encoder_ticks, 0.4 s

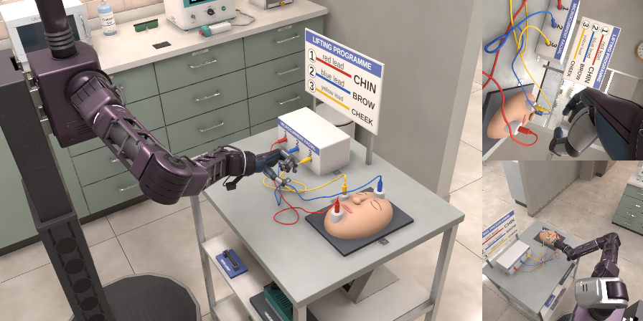R joints 27 81 -63 121 -26 -60 43, 471 -403 162, 50 -76 -40, 86 49 15, 13, tips 14 21 91, 14 58 92, 5 36 63, -8 34 56, -18 32 50. Torso joints 734. Base. Camera -94 -1254 938, 36 74 -57, 87 -48 -8
2358,2964,1331,3425,1753,1360,2537,13,14,21,91,14,58,92,5,36,63,-8,34,56,-18,32,50,734,0,0,2048

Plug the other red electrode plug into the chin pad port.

done
